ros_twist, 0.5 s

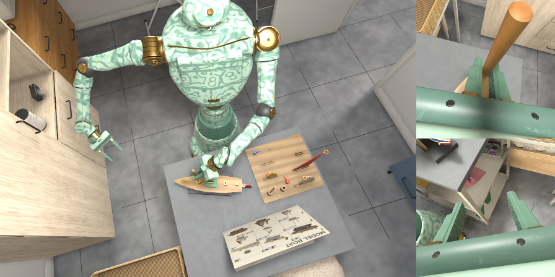R 352 -533 193, 56 56 -62, 71 -70 0, 62. L 517 -122 245, 20 -76 -62, -97 -25 -1, 11. Base. Camera 803 7 1414, -37 -4 -93, 7 100 -7

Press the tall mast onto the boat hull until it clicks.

right_twist: {linear: {x: 0.000, y: 0.000, z: 0.000}, angular: {x: 0.00, y: 0.00, z: 0.00}}
right_gripper: {position: 0.062}
left_twist: {linear: {x: -0.001, y: -0.001, z: 0.016}, angular: {x: 0.00, y: 0.00, z: 0.00}}
left_gripper: {position: 0.000}
cmd_vel: {linear: {x: 0.000, y: 0.000}, angular: {z: 0.000}}
